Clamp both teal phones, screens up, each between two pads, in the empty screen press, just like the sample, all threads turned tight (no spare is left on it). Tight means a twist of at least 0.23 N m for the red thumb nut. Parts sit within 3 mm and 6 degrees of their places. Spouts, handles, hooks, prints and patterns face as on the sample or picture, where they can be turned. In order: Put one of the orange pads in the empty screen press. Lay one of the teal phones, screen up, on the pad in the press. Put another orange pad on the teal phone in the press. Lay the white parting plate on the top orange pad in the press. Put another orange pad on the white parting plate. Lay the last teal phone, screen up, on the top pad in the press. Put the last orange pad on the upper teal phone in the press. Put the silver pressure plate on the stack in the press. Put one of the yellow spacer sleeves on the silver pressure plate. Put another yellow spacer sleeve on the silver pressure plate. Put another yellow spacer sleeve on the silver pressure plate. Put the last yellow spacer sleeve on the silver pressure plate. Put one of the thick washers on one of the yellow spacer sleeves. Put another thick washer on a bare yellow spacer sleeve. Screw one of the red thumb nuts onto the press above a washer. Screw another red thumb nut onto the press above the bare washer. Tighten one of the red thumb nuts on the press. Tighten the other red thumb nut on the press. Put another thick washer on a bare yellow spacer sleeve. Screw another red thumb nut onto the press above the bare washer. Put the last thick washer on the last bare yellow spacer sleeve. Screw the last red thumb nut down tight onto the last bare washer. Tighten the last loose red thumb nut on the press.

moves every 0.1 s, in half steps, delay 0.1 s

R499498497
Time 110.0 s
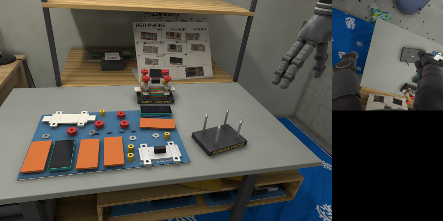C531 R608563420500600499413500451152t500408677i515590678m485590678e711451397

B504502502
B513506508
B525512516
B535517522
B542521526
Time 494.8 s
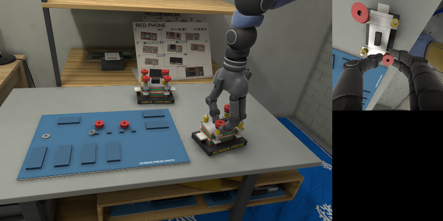C531 R551599404501600499551499414017t500478675i515514676m485522677e643475441

R495504497502530501500
R497502498500520500500
R497502498500514500500
R499498497500498500500
hold
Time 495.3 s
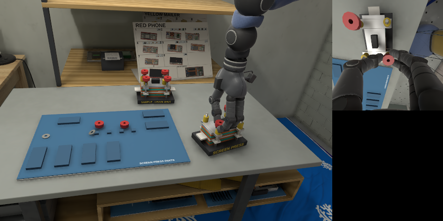C531 R551600404500600499535499406017t500478675i515513676m485522678e644476442

hold
Ri500488495
hold
Rt500519492i500491497m500480493
R499496497t500507498i500497499m500493498
Rt500499500i500501500m500501500
R499496497t500498500i500502500m500502500
R499494497t500497500i500503500m500502500
R499488497m500502500
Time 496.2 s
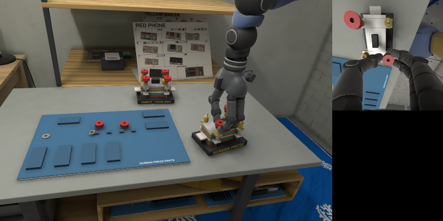C531 R551599404500600499537499407021t500476676i515516677m485524678e644476441

R499480497m500501499
R500464496502500501500t500501499
R500448496i500500499
R499444497503500499500t500499500i500506500e517468486
R499448497t500498501i500507501e512468486
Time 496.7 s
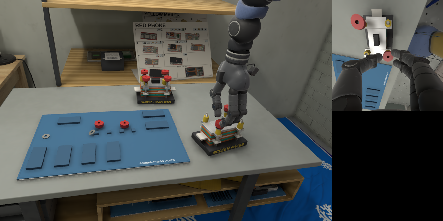C531 R551592404500600500537500407024t500475675i515518676m485526677e646472440

R499464497i500507502m500501501
R499476497t500498501
R499490497500500500500
R499494497
Ri500501500
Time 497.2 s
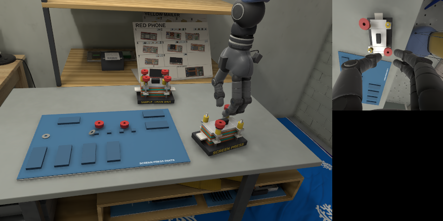C531 R551584404500600501537500407031t500473676i515525678m485527678e648467438

hold
Rt500499500i500501500
Rt500490504i500510503m500509503
Rt500470507i500530506m500530506
Rt500454504i500544503m500547503
Rt500451498i500552497m500547498
